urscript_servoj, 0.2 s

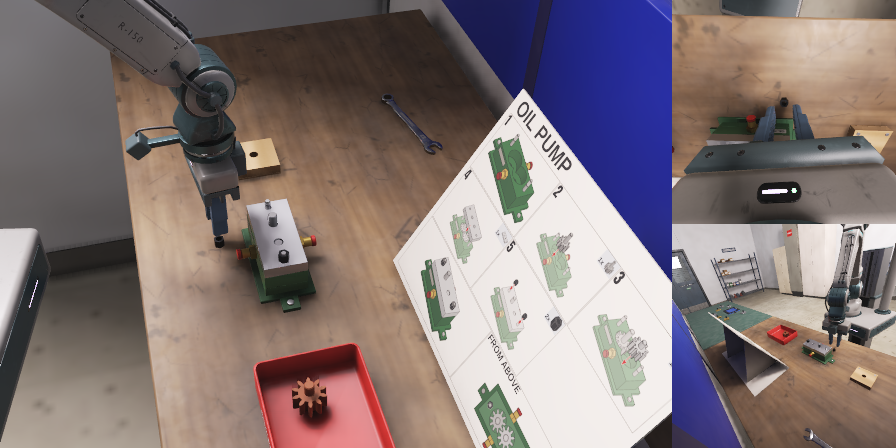R joints -34 22 -5 121 2 38 8, 422 203 52, -1 -1 -100, -33 94 -1, 25. Torso joints 499. Camera 551 -626 830, 3 72 -69, 100 -4 1
servoj([-0.5863, 0.3765, -0.0837, 2.1112, 0.0387, 0.6658, 0.1445])
rq_move(198)
set_torso([0.499])

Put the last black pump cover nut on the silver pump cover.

servoj([-0.4992, 0.3950, 0.0173, 2.1180, -0.0173, 0.6397, -0.2054])
